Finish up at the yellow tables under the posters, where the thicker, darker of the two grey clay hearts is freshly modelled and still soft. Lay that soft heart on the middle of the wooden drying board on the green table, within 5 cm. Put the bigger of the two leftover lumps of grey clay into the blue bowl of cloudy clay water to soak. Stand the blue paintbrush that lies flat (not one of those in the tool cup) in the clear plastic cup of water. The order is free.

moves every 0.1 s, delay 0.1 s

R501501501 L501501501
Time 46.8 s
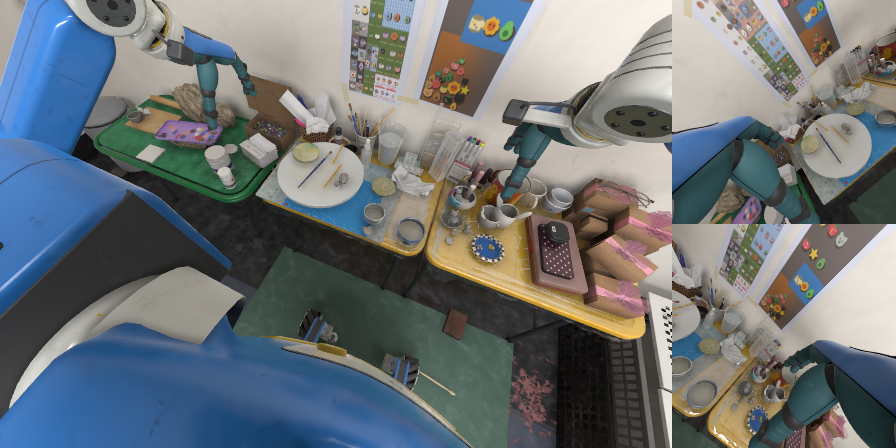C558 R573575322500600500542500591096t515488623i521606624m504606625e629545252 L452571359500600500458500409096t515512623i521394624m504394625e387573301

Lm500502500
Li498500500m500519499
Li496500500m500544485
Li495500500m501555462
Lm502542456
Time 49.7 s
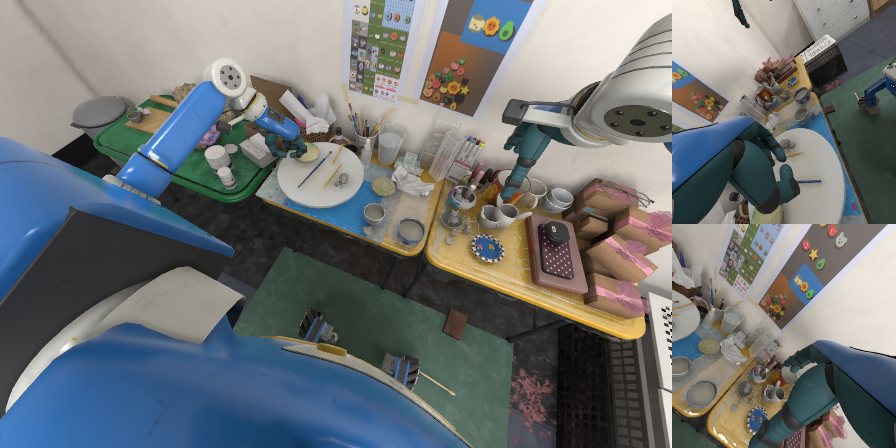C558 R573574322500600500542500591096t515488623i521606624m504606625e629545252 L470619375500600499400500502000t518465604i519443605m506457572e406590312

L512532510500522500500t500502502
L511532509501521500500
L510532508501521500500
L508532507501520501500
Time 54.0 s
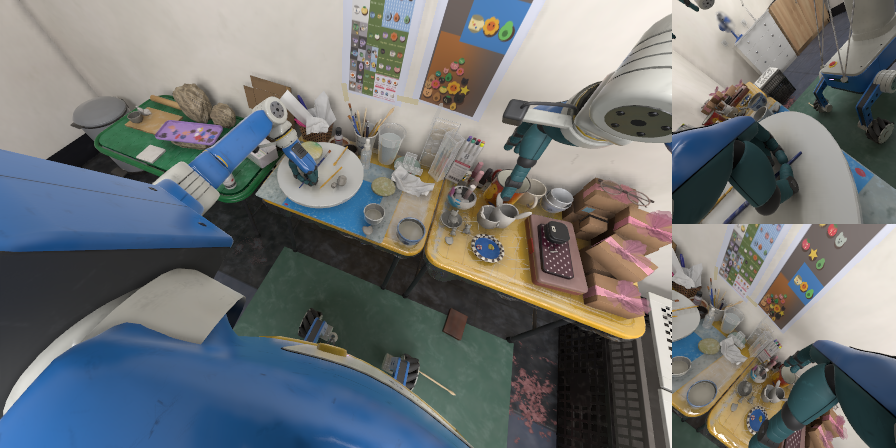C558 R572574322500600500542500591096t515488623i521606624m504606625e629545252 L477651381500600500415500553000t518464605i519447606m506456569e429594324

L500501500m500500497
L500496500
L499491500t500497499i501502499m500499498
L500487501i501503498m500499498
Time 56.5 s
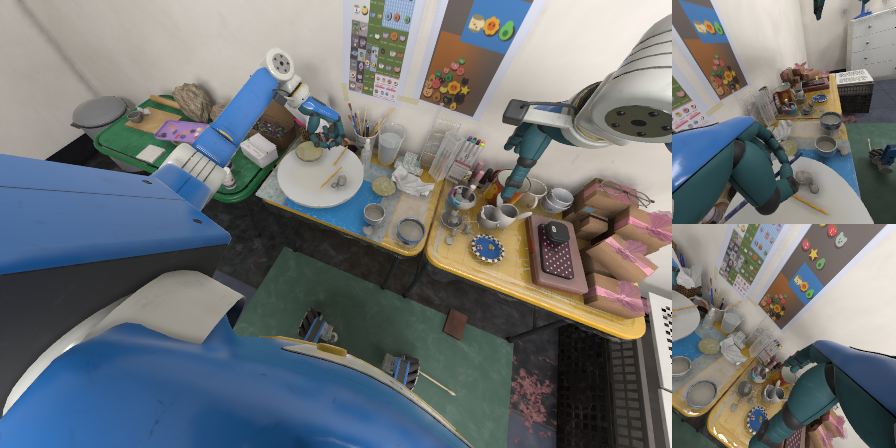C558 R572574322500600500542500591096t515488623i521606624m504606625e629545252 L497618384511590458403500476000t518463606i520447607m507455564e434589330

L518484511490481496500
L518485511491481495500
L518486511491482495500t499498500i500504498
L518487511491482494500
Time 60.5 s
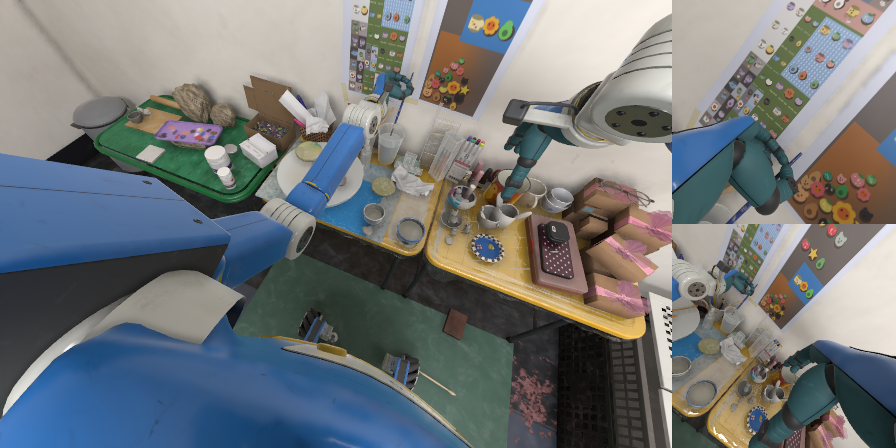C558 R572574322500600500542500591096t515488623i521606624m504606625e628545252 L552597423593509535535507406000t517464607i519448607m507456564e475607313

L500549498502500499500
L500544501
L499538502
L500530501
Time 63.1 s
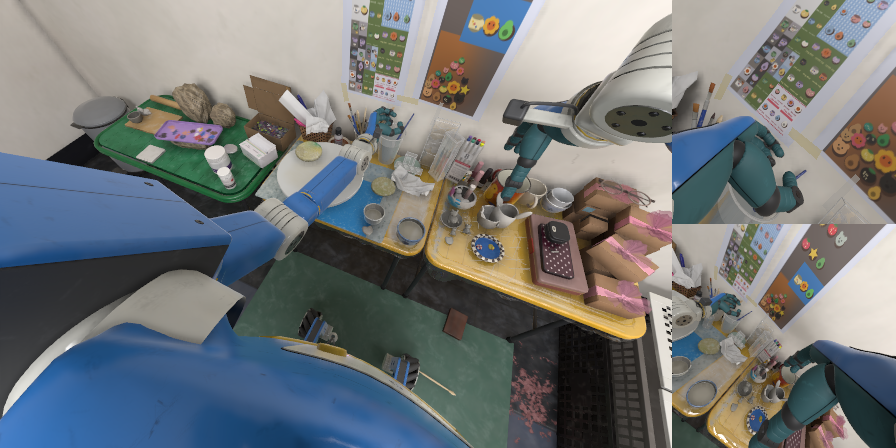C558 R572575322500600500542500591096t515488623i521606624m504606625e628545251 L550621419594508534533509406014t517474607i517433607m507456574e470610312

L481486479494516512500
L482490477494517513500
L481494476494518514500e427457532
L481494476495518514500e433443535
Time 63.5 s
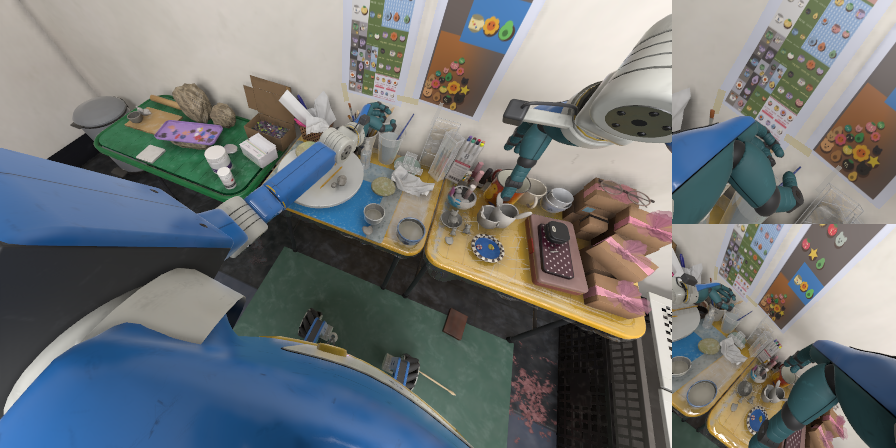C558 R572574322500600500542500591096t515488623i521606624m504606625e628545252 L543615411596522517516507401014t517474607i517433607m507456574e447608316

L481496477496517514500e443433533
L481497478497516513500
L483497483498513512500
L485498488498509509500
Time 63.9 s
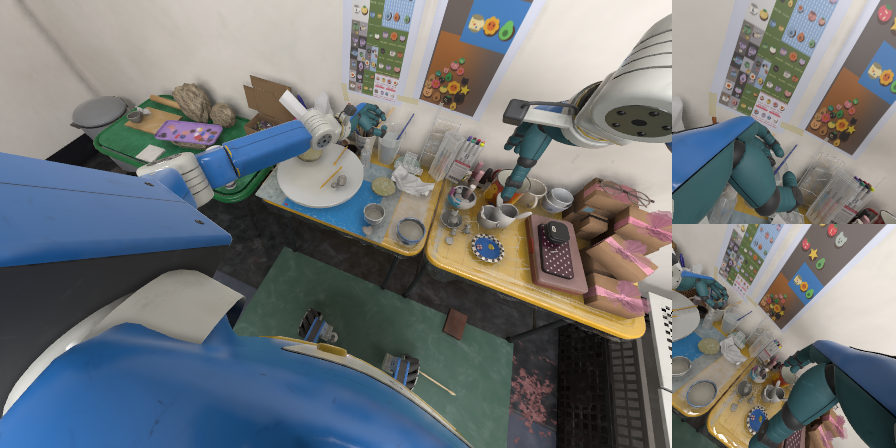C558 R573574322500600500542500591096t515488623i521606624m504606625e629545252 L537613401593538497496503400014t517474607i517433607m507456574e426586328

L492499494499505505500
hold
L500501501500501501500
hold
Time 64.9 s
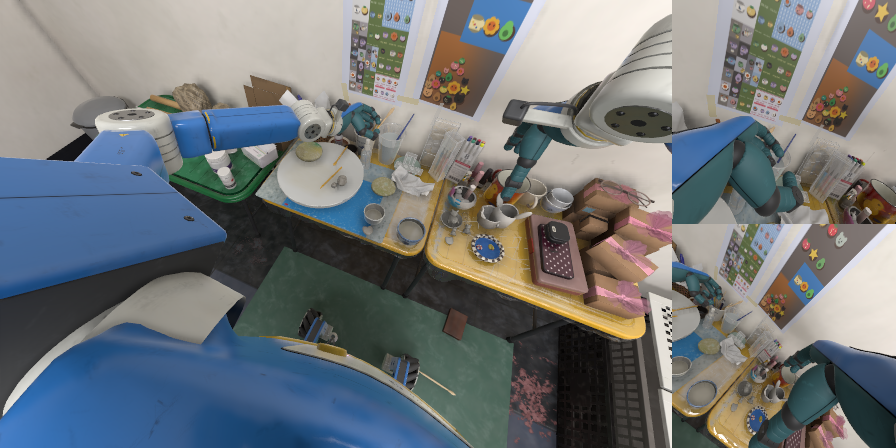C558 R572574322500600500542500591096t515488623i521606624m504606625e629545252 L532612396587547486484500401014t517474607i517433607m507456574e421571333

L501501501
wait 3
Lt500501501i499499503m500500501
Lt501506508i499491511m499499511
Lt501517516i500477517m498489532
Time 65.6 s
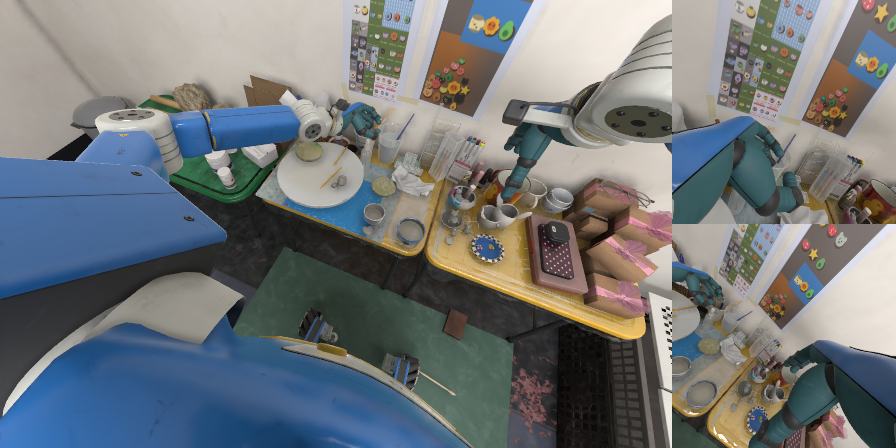C558 R572574322500600500542500591096t515488623i521606624m504606625e629545252 L532612396587547486484500401014t517474607i517432608m507456574e421571333

Lt500530516i501471514m498459547
Lt500530509i504475506m499446539
Lt498521501i504488501m500455518
Lt498510498i503493498m500476502
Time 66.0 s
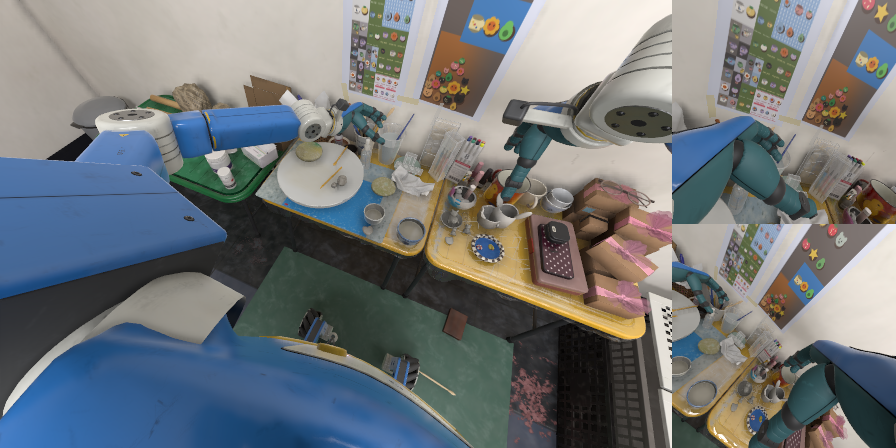C558 R572574322500600500542500591096t515488623i521606624m504606625e629545252 L532612396587547486484500401085t518506625i519399625m504413626e421571333

Lm500486499
Li501497499
L502501500500502500500t499491501i501511501m500510500
L503502499500504501500t499489501i500517501m500512500
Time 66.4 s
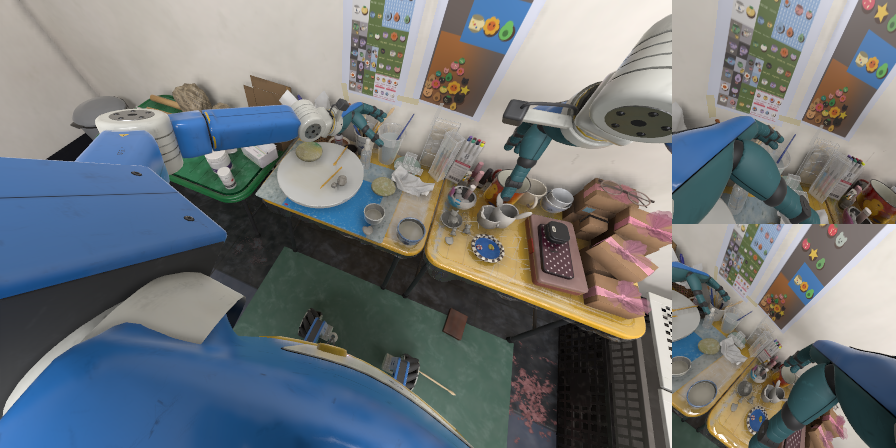C558 R572574322500600500542500591096t515488623i521606624m504606625e629545252 L532612396587547486484500401096t516511623i521395624m504395625e421571333

L501502500500505503500t499486501m500512500e512451516
L498503500500505504500t500489500i500512500m500512500
L494503502501507505500t500489500i500513500m500512500
L491504501502512507500t500489500i500507500m500512500
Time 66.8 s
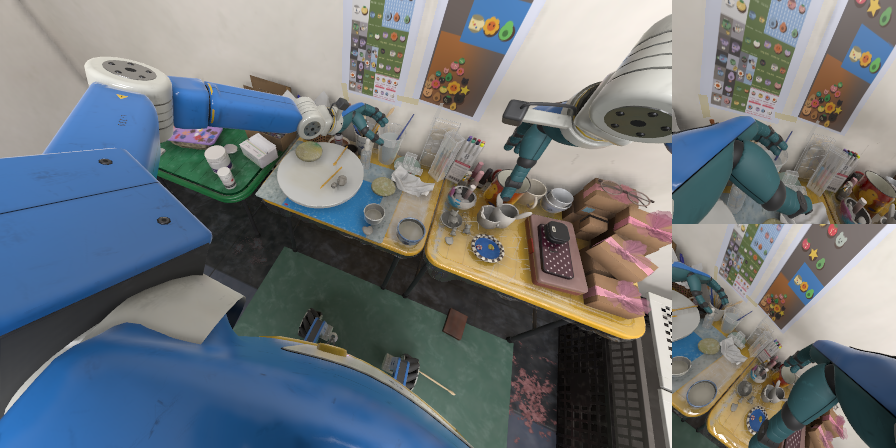C558 R572575322500600500542500591096t515488623i521606624m504606625e629545252 L532613395585549481478500402067t515496625i521414625m504412626e426556338

L490505499503516509500t500489500i500505500m500505500
L490506497503518511500t500497500i500503500m500505500
L491507496504519511500t500497500
L492506496505519510500t500501500i500501500m500501500
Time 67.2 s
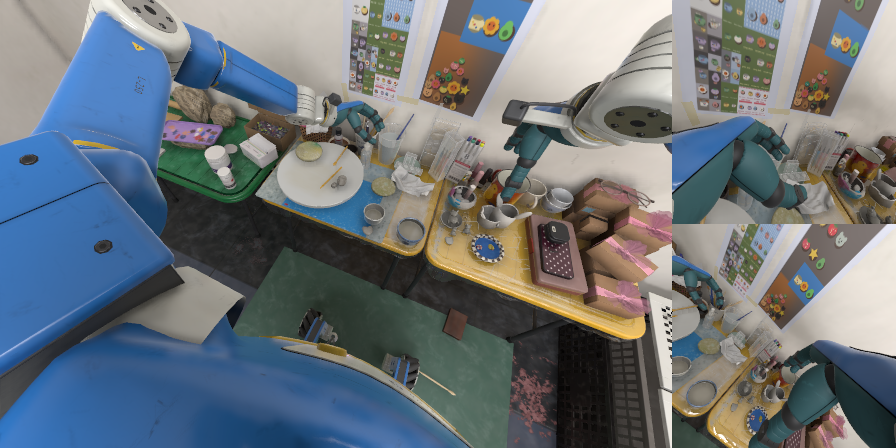C558 R572575322500600500542500591096t515488623i521606624m504606625e629545252 L529614394576558469462500408049t515486625i521422625m504420626e437538342

L492506496505518509500t500495500i500503500m500502500e512493501
L492506495505518509500t500499500i500501500m500501500e506499501
L492506495506518509500t500495499i500504499m500503499e503502501
L493506495507518508500t500499500i500499500m499500500e505501501
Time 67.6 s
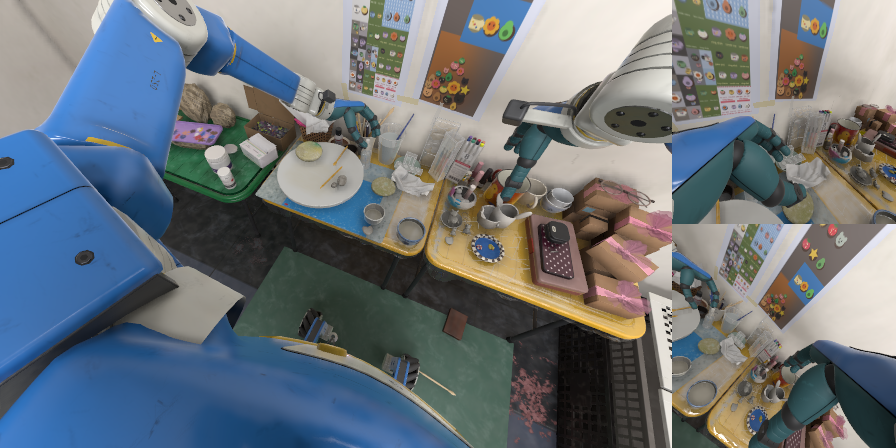C558 R572575322500600500542500591096t515488623i521606624m504606625e628545252 L525616392558569457440500420045t515484625i521424625m504423625e444535343

L493506495507518508500m500499500e505503502
L493506495507519507500t500501500e505503501
L493506495508519507500t500501500e503504501
L493506495509518506500e502504502
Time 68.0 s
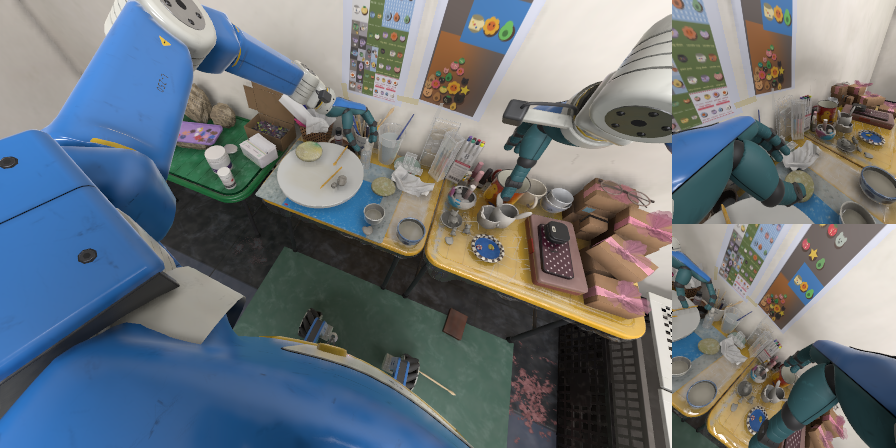C558 R572574322500600500542500591096t515488623i521606624m504606625e629545252 L520618389537579451421500439044t515483624i521424625m504423625e446536344

L493505495509518505500e503499500
L493506494509519505500
L493506494509519504500
L493506494509518504500
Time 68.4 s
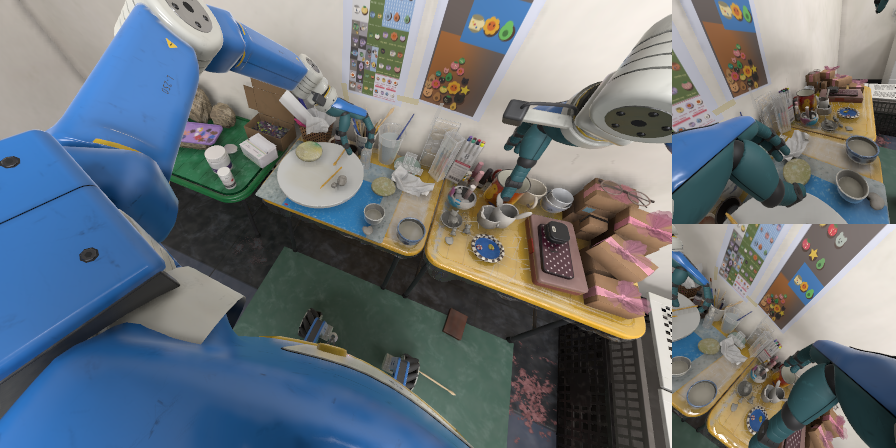C558 R572574322500600500542500591096t515488623i521606624m504606625e629545252 L517621387520587455408500460045t515483624i521424625m504423625e448537344

L492506494510518503500
L493506494510518502500
L493507494510518502500
L493508494510518501500
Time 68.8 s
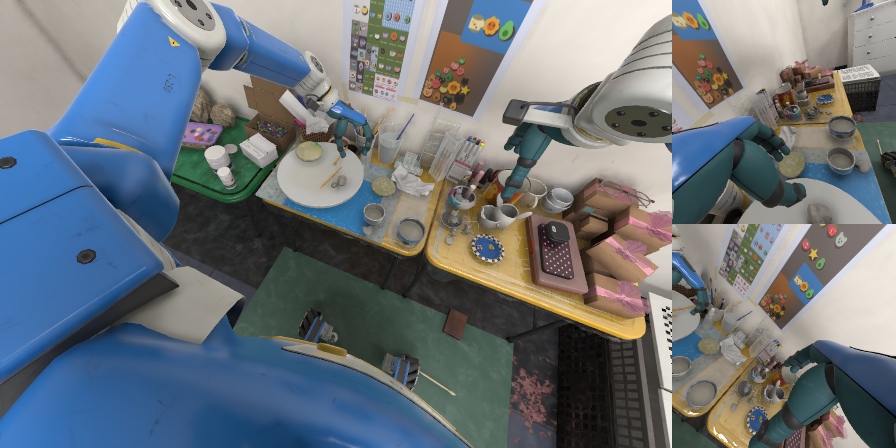C558 R572574322500600500542500591096t515488623i521606624m504606625e629545252 L514622385508592462402500481045t515483624i521424625m504423625e449536344

L492508493510519501500
L492508494510518500500
L492508494510518500500
L493509494510518499500
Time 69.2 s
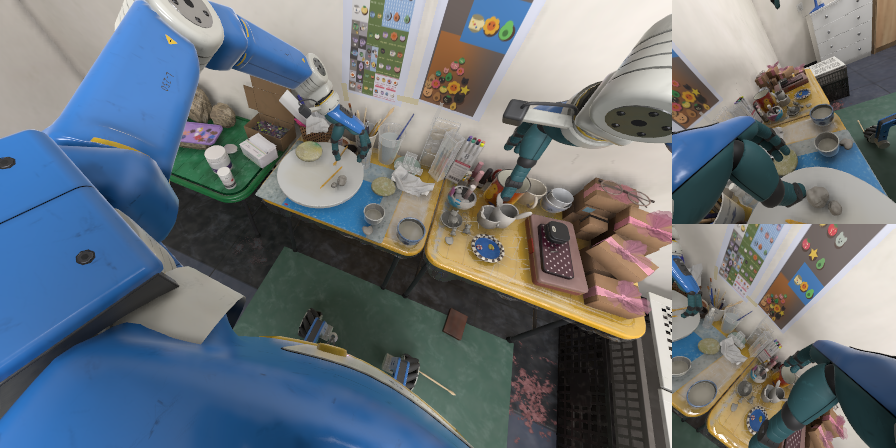C558 R572574322500600500542500591096t515488623i521606624m504606625e629545252 L510625382498597476400500508045t515483624i521424625m504423625e449536344

L494510494510519498500
L494511495510519497500
L495512496509518497500
L496512497509517497500
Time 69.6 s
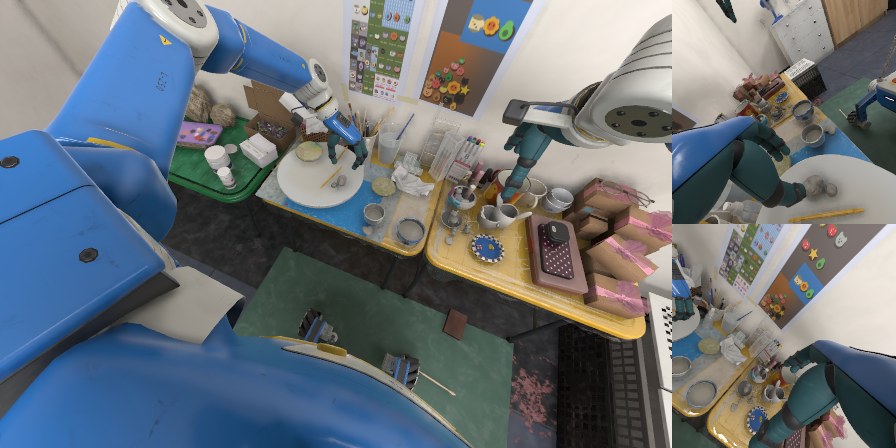C558 R572574322500600500542500591096t515488623i521606624m504606625e629545252 L507629380497599490405500532045t515483624i521424625m504423625e447536344

L498513498507514497500
L499516499505510498500
L500515500503506499500
hold
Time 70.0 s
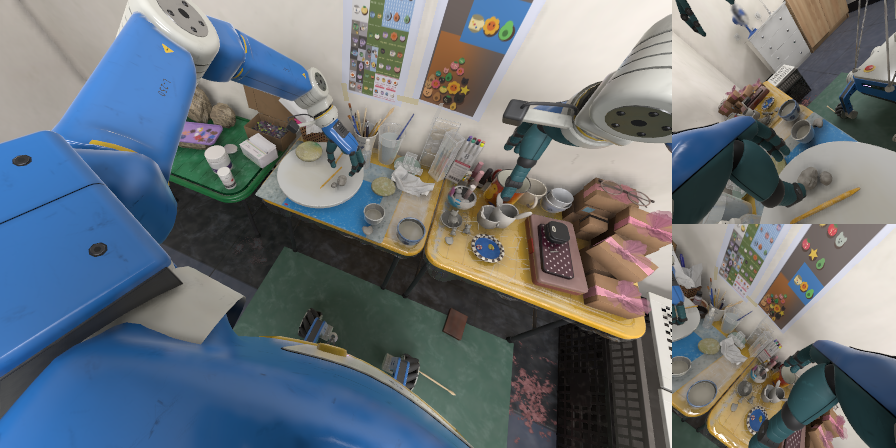C558 R572574322500600500542500591096t515488623i521606624m504606625e629545252 L506634380500600499412500548045t515483624i521424625m504423625e446539344

hold
hold
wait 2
L500513501
L500523500
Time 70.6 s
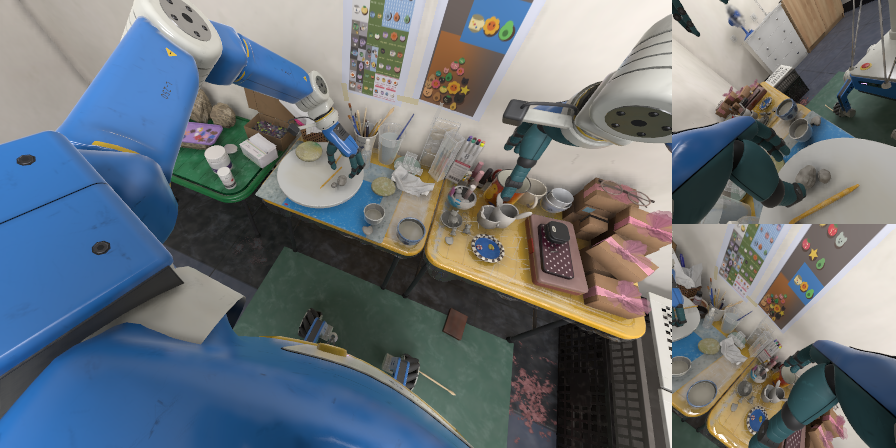C558 R572574322500600500542500591096t515488623i521606624m504606625e629545251 L506635380500600500413500549045t515483624i521424625m504423625e447540344

L500529500
L500525501500500499500
L500516501
hold
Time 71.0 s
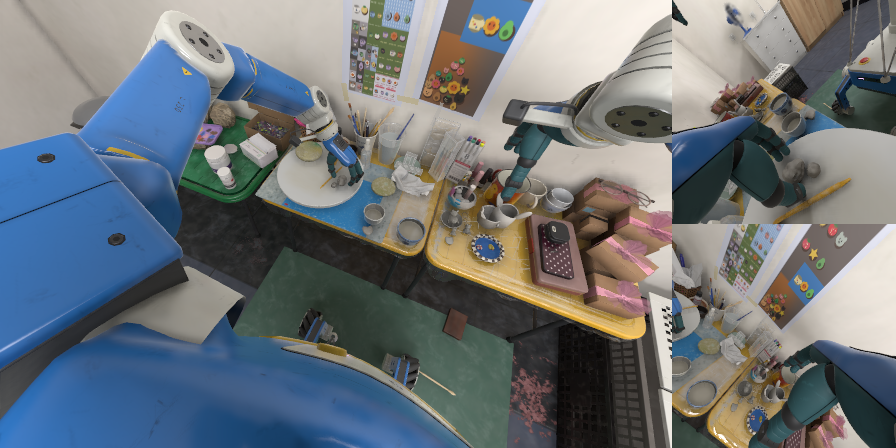C558 R572574322500600500542500591096t515488623i521606624m504606625e628545251 L506645380500600500413500549045t515483624i521424625m504423625e449547344

hold
L501501500
hold
Lt500488500i500512500m500512500
hold
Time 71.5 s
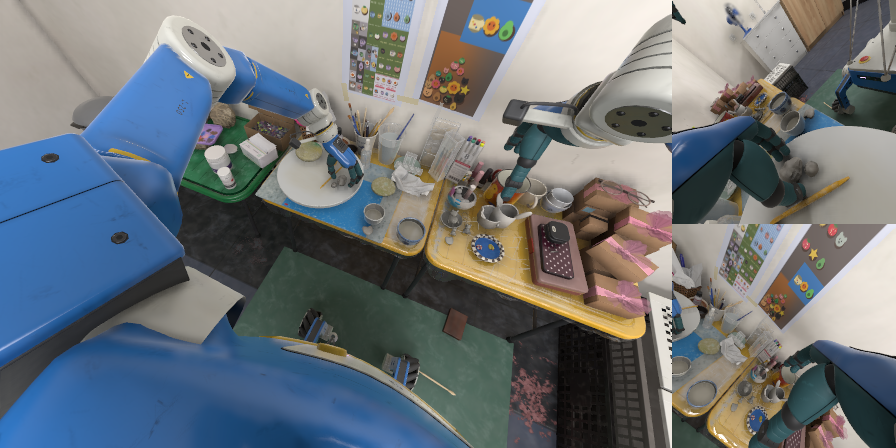C558 R572574322500600500542500591096t515488623i521606624m504606625e629545252 L506645380501600500413501549045t515483624i521424625m504423625e449548344

Lt500488500i500512500m500512500
Lt500498499i500502499m500501499
Lt501495499i500504499m500501500
Lt501494499i500505499m500501500
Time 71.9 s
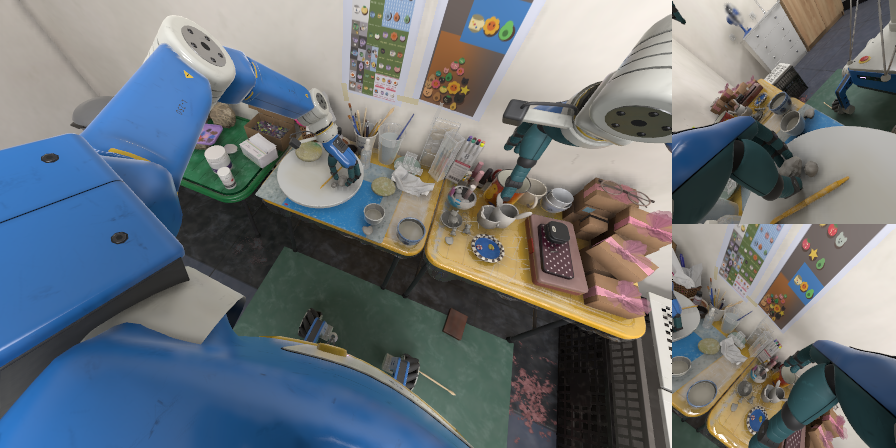C558 R572574322500600500542500591096t515488623i521606624m504606625e629545252 L506645380501600500413501549026t515474625i521433626m504434625e449548344

Lm500502500
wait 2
L502489500
L506477497
L519473487500499500500m500502500
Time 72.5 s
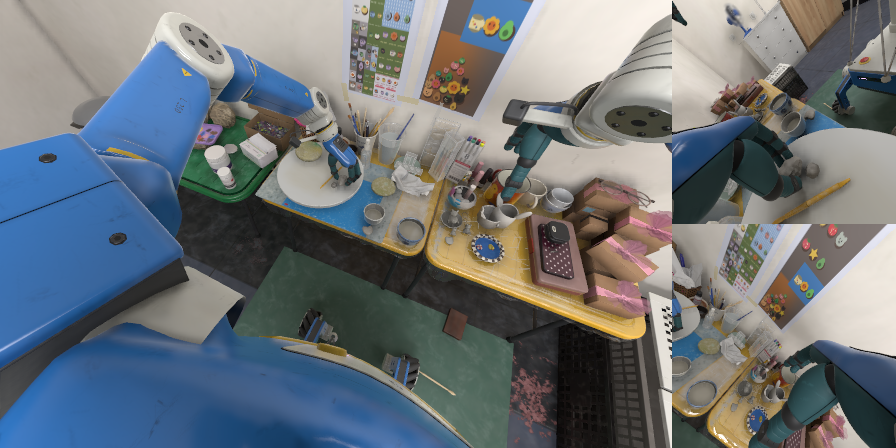C558 R572575322500600500542500591096t515488623i521606624m504606625e629545251 L507643379501600500413501549024t515473625i521434626m504435625e448547344

L532480475e507471499
L542489467500499501500t501494499i500505499
L545496466500499501500
L546500464
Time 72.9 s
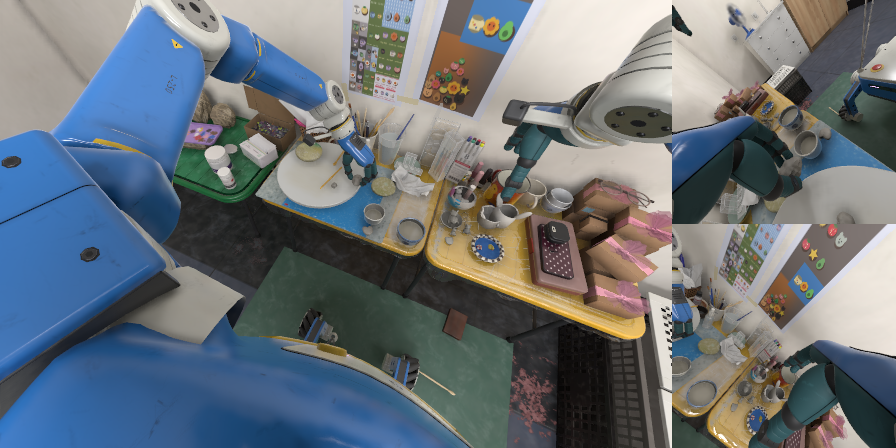C558 R572575322500600500542500591096t515488623i521606624m504606625e629545252 L518635370500600500412500548023t515473625i521434626m504436626e451538344

L546501464499498500500m500502499
L547501464
L546502464
L547503465500499499500
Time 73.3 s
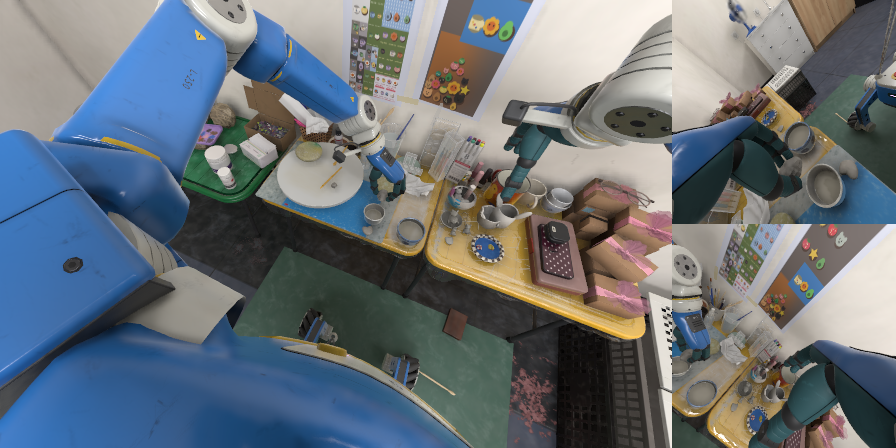C558 R572575322500600500542500591096t515488623i521606624m504606625e628545252 L536635356499600500411500546023t515473625i522435626m504436625e461534344

L545506465
L539516470500498500500
L531526476
L518532486
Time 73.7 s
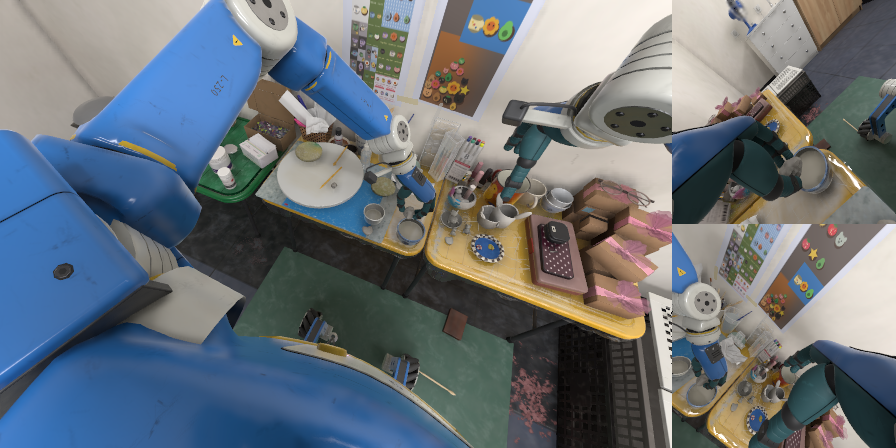C558 R572575322500600500542500591096t515488623i521606624m504606625e628545252 L552639343499600500410500545023t515473625i522435626m504436625e473535342

L507530495
L501520500
hold
hold
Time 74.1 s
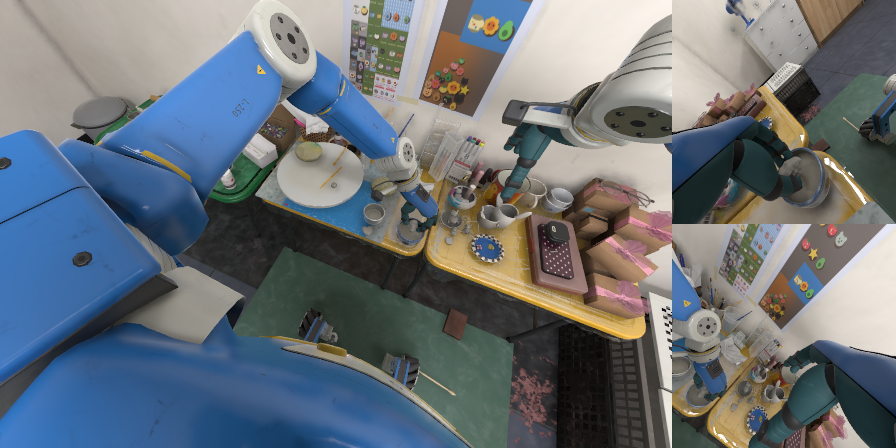C558 R572575322500600500542500591096t515488623i521606624m504606625e628545252 L555648341499600499410500544023t515473625i522435626m504436625e479543341

hold
hold
L499507502
L499512502
L499512501
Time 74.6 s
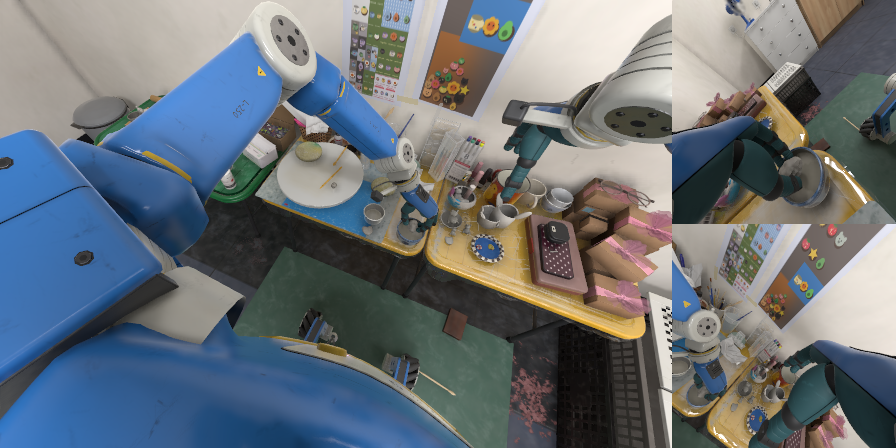C558 R572575322500600500542500591096t515488623i521606624m504606625e628545252 L555649341500600500410500544023t515473625i522435626m504436625e479544341

L500506500
hold
hold
hold
hold
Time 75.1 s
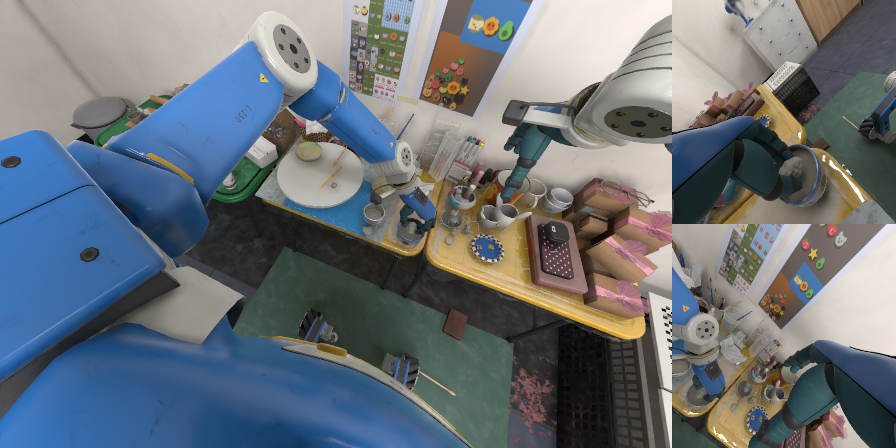C558 R572575322500600500542500591096t515488623i521606624m504606625e628545252 L555651341500600500410500544023t515473625i522435626m504436625e479546341

Lt500497499i499502499m500499500
Lt500502500i499497500m500494500
Lt500505500i500493500m500492500
Lt501506500i500493500m500493500
hold
Li500498500
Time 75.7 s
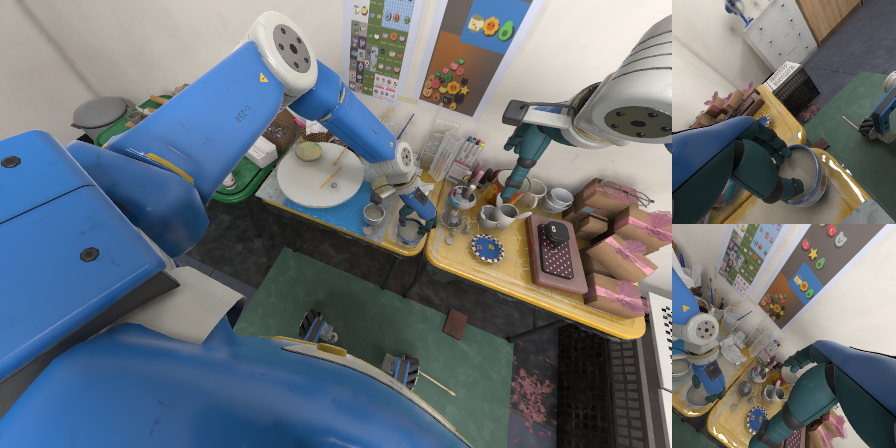C558 R572575322500600500542500591096t515488623i521606624m504606625e628545252 L555651341500600500410500544035t515478625i521428626m504428625e479546341

hold
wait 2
L497490501t500507500i500493500m500493500
L492479502500499500500
L477476504
